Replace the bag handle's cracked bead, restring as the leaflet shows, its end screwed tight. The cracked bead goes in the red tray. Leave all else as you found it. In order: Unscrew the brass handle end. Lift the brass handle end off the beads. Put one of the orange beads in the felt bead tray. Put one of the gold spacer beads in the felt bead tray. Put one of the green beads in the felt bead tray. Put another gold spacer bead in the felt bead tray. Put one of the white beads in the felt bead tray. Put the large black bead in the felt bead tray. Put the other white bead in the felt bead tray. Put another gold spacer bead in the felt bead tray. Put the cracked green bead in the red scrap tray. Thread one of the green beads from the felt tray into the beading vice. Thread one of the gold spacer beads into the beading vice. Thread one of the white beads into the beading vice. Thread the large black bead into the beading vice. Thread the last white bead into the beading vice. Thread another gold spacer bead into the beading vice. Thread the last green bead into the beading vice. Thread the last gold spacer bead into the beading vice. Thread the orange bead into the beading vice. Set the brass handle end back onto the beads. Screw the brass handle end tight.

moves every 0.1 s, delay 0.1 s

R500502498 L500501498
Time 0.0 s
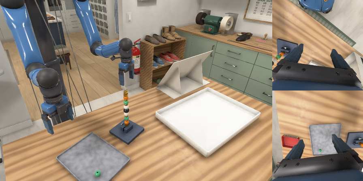C531 R419637398500600500552500586094e372603456 L485638500500600500552500586094e432603551

B501505497
B504517488
B507532476
B510543468
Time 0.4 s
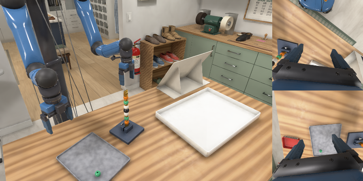C531 R417638399501600500554500584094e373603458 L486637499501600500554499584094e434603553

B512550464
B513551463
L502502500 B513545467
B510533475
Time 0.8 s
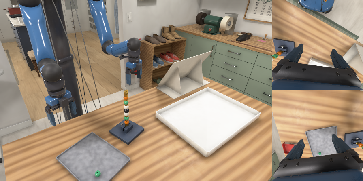C531 R418638411500600499563501578094e379604473 L497638502500600500563500578094e449604560

B506519486
hold
hold
hold
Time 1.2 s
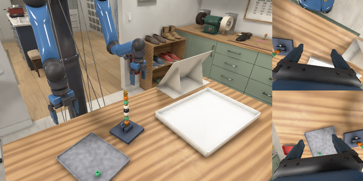C531 R419638412500600500566500575094e383604480 L502638501500600500566500576094e458604564

hold
hold
R503500500
hold
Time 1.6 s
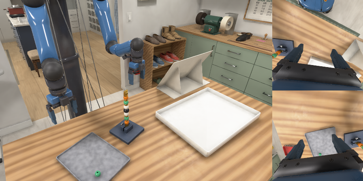C531 R418638413500600500566500575094e382604480 L501638501500600500566500575094e457604564

hold
hold
hold
R499503500e500504500 L499503500e500504500
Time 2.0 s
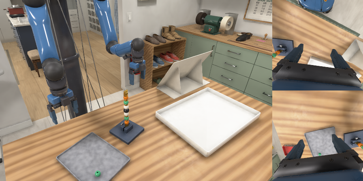C531 R418638413500600500566500575094e383604480 L501638501500600500566500575094e457604564

R501510500e500510500 L501510500e500510500
R501517500e500517500 L501518500e500517500
R501523500e500521501 L501523500e500521501
R500526500e499522501 L500526500e499522501
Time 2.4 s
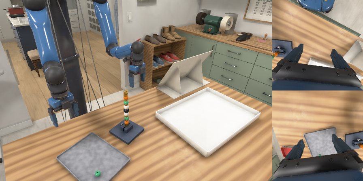C531 R418644413500600500566500575094e383608480 L501644501500600500566500575094e457608564

R499524500e499521501 L499524500e499521501
R499520500e500520501 L499520501e500520501
R500518501e500520500 L500518501e500520500
R500519501e500520500 L500519500e500520500
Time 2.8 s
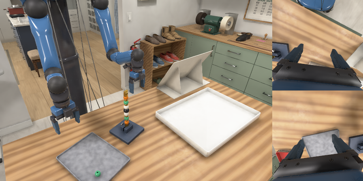C531 R418654413500600500566500575094e382618480 L501654502500600500566500575094e457618564

R500519500e500520500 L500519500e500520500
R500520500e500520500 L500520500e500520500
R500519500e500520500 L500519500e500520500
R500514500e501519499 L500514500e501519499
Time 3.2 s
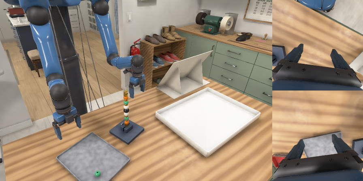C531 R418663413500600500566500575094e382627480 L501663502500600500566500575094e457627564

R500506500e501513498 L500506500e501513498
hold
hold
hold
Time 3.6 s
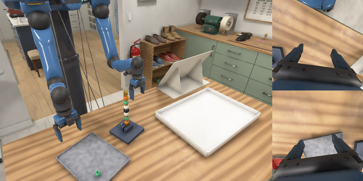C531 R419666413500600500566500575094e383632480 L501666501500600500566500575094e457632564

hold
R510493507498499496460 L498491488497510498460
R521484514495497491460 L497480474493520497460
R529477520493496489460 L497472465492525496460
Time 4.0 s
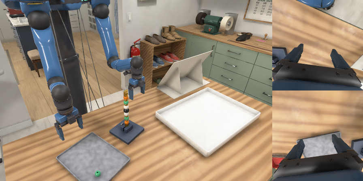C531 R422664415505600497565499576094e383633481 L500663498502600496573501568094e457632563

R534472524493496489500 L496467460492527494500
R537470526493496488464 L496465457493529493500
R537471525492496487500 L496465457494531493472
R537471525492495487500 L495465458496531493500
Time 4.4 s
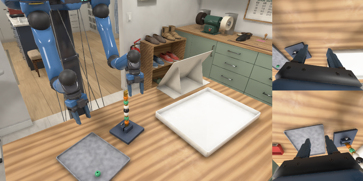C531 R437651426523596487559497580043e383635488 L499649480506598484595499531057e460627553

R537470525492495487500 L495465458498531493500
R537469525491496487500 L495465458501531493500
R536469525491496487500 L495465459502530494500
R536470525491496487500 L494466460503529495500
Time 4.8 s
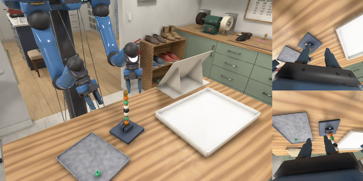C531 R453638437542588476553497585042e384636494 L497633461507598480598489483050e463616539

R534472523492496488500 L495468463505528496500
R525478517492497490500 L496475473505526497500
R516485511493497491500 L497484483504522498500
R509492506496498494500 L498492491502513498500
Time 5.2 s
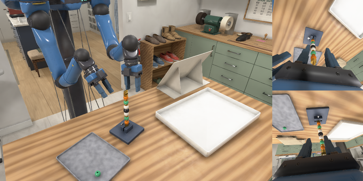C531 R466627446557576469549500587042e385637498 L495621447505599485582487445050e465598524

R504496503 L499495496
hold
R501499501 L500499499
hold
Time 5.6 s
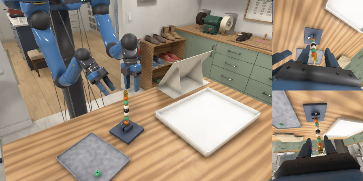C531 R467625447560573468548500588042e384637500 L495619445505599485578487438050e465594521

R500500500 L500500500
hold
hold
L494499495503500501500
L488499488505500502500
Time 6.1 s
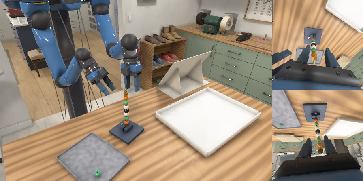C531 R468625447560573468548500588042e385637499 L495619445505599486578487439050e465594521

L485499484506500502500
L485500484507500502500
L489499488507500502500
L492499493506500502460
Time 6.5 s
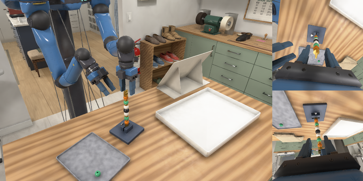C531 R467625447560573468548500588042e385637499 L489619438501600496578496438050e463583514

L496499497503500501460
L499499500500500500460
L500499500
L500500500500500500460
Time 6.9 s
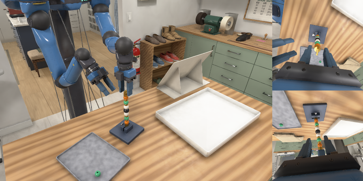C531 R468625447560573468548500588042e385637499 L487619436500600500578500438033e463575511

hold
hold
hold
hold
L500500500500494500500
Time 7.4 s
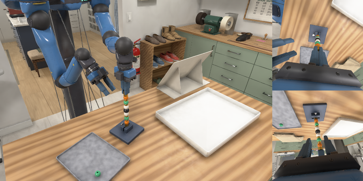C531 R467625447560573468548500588042e385637499 L487619437500600500578500438005e463574511

L500500500500487500500
L500500500500478500500
L500500500500469500500
L500500500500459500500
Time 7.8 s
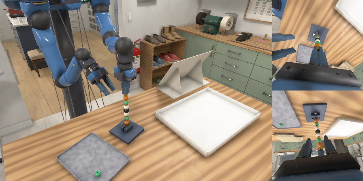C531 R468625447560573468548500588042e385637499 L487619437500600500589500454005e463574511

L500500500500452500500
L500499500500449500500
L500499500500448500500
L500499500500448500500
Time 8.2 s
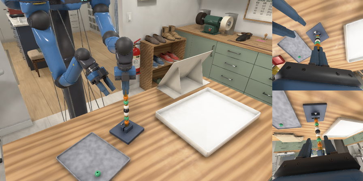C531 R468625447560573468548500588042e385637499 L487619437500600500598500522005e463574511

L500499500500448500500
L500499500500447500500
L500499500500447500500
L500499500500448500500
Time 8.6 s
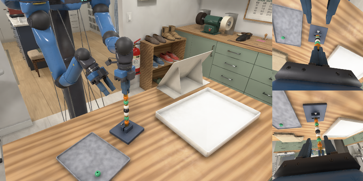C531 R468625447560573468548500588042e385637499 L487619437500600500552500585005e463574511

L500499500500448500500
L500499500500447500500
L500499500500448500500
L500499500500448500500
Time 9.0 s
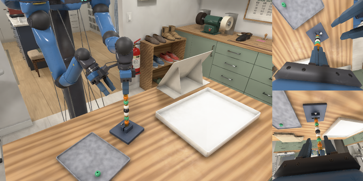C531 R468625447560573468548500588042e385637499 L487619437500600500474500597005e463574511

L500499500500448500500
L500499500500447500500
L500499500500449500500
L500499500500459500500
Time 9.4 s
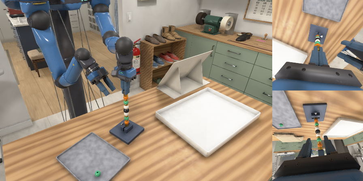C531 R468625447560573468548500588042e385637499 L487619437500600500413500549005e463575511

L500499500500470500530
L500499500500484500500
L500499500500495500500
hold
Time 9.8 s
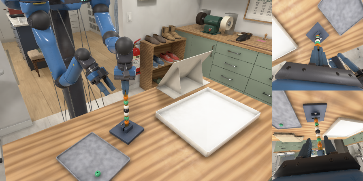C531 R468625447560573468548500588042e385637499 L487619436500600500400500504010e463575511

hold
hold
L500500500500502500500
L500500500500512500500
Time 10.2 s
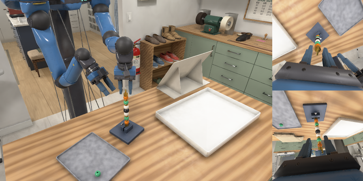C531 R468625447560573468548500588042e385637499 L487619436500600500400500504035e463574511

L500500500500524500500
L499500500500538500500
L499500500500550500500
L500500501500554500500
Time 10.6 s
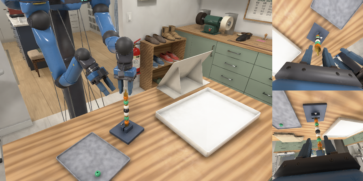C531 R468625447560573468548500588042e385637499 L487619436500600500408500539035e463574511

L500500501500554500500
L500501500500554500500
L500501500500555500500
L500501500500555500500
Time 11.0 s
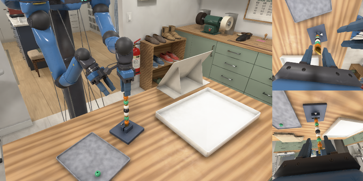C531 R468625447560573468548500588042e385637499 L487619436500600500466500594035e463574511

L500501500500555500500
L500501500500555500500
L500501501500555500500
L500501501500554500500
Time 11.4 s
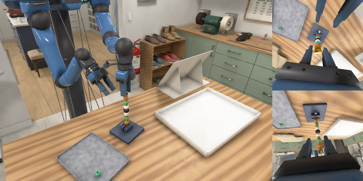C531 R468625447560573468548500588042e385637499 L487620436500600500548500588035e463574511

L500501500500554500500
L500501500500555500500
L499501500500555500500
L499501500500554500500
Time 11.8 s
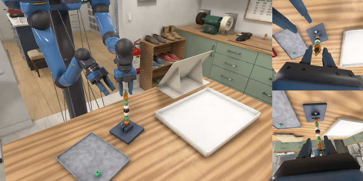C531 R468625447560573468548500588042e385637499 L487621436500600500597500523035e463575511

L500501500500555500500
L500501501500555500500
L500501501500554500500
L500501500500554500500
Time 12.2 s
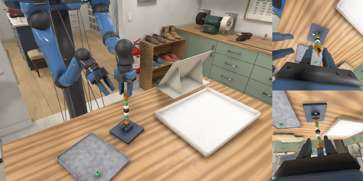C531 R468625447560573468548500588042e385637499 L487621436500600500582500443035e463575511

L500501500500555500500
L500501500500555500500
L500501500500554500500
L500500500500554500500
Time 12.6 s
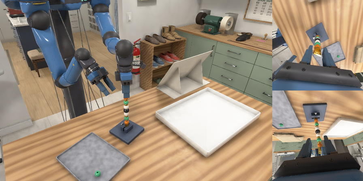C531 R468625447560573468548500588042e385637499 L487622436500600500512500401035e463575511

L500500501499553500500
L499500500499545500500
L500500500500533500477
L500499500500518500500
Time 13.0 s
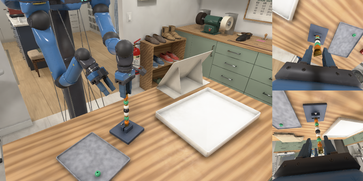C531 R468625447560573468548500588042e385637499 L487622436500600500439500420035e463576512

L500500501500507500500
hold
hold
L500499500500500500500
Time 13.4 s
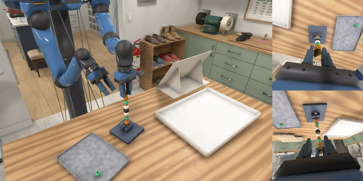C531 R468625447560573468548500588042e385637499 L487622436500600500427500432022e463576512

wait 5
L500498500
hold
hold
L500498500500488500500
L500498500500474500500
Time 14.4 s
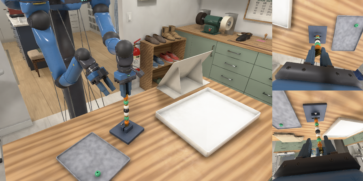C531 R468625447560573468548500588042e385637499 L487622436500600500428500430021e463576512

L500498500500461500500
L500498500500451500500
L500498500500446500500
L500498500500445500500
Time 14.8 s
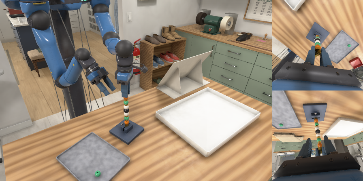C531 R468625447560573468548500588042e385637499 L487622437500600500484500401021e463576512

L500498500500445500500
L500498500500445500500
L500498500500445500500
L500498500500445500500
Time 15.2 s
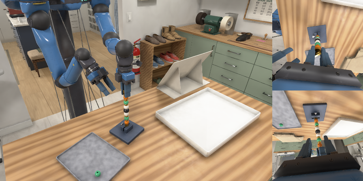C531 R468625447560573468548500588042e385637499 L487622437500600500564500423021e463576512

L500498500500445500500
L500498500500445500500
L500498500500445500500
L500498500500445500500
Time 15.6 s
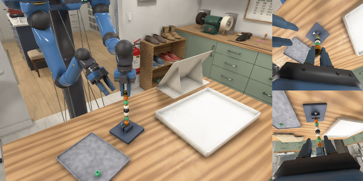C531 R468625447560573468548500588042e385637499 L487622437500600500600500496021e463576512

L500498500500445500500
L500498500500444500500
L500498500500445500500
L500498500500445500500
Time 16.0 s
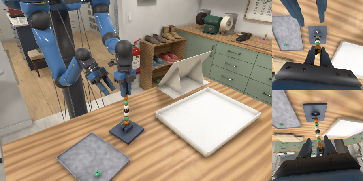C531 R468625447560573468548500588042e385637499 L487622437500600500569500573021e463576512

L500498500500445500500
L500498500500445500500
L500498500500445500500
L501498500500445500500
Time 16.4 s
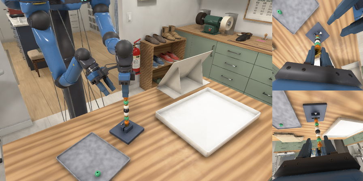C531 R468625447560573468548500588042e385637499 L487622437500600500492500600021e463576512

L501498500500445500500
L500498500500444500500
L500498500500445500500
L500498500500447500500
